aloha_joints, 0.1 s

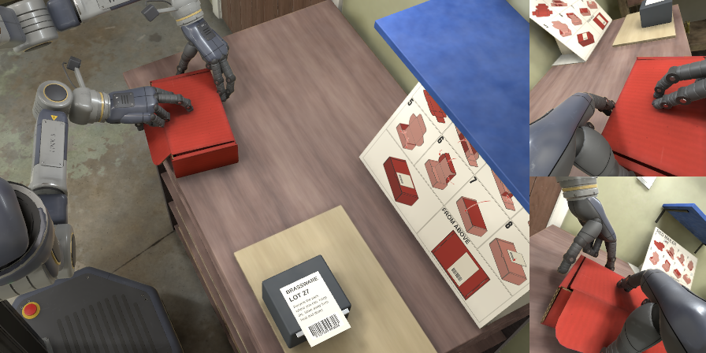R joints -84 32 15 60 -73 -83 94, 391 196 814, 49 -1 -87, 84 -28 47, 96, tips 14 -15 122, 23 104 125, 6 108 125, -10 40 66, -21 39 60. L joints 51 50 -61 65 82 -85 -51, 498 238 816, -26 -17 -95, -53 85 0, 96, tips 15 12 123, 23 -107 124, 7 -106 125, -10 -40 66, -21 -39 59. Torso joints 559. Base. Camera 210 -648 1878, 24 48 -84, 90 -45 0
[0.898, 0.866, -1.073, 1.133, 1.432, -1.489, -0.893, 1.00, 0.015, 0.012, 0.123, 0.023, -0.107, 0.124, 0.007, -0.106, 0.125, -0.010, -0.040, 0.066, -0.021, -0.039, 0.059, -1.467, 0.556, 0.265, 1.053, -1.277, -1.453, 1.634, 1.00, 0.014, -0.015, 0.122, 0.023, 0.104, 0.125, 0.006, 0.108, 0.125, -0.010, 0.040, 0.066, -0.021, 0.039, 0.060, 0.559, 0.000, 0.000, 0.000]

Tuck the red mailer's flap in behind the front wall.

[0.898, 0.866, -1.073, 1.133, 1.434, -1.491, -0.897, 1.00, 0.015, 0.012, 0.123, 0.024, -0.105, 0.125, 0.007, -0.106, 0.125, -0.010, -0.041, 0.066, -0.021, -0.039, 0.059, -1.463, 0.556, 0.266, 1.047, -1.279, -1.450, 1.636, 0.93, 0.014, -0.009, 0.124, 0.024, 0.106, 0.125, 0.007, 0.105, 0.126, -0.010, 0.040, 0.066, -0.022, 0.039, 0.060, 0.559, 0.000, 0.000, 0.000]
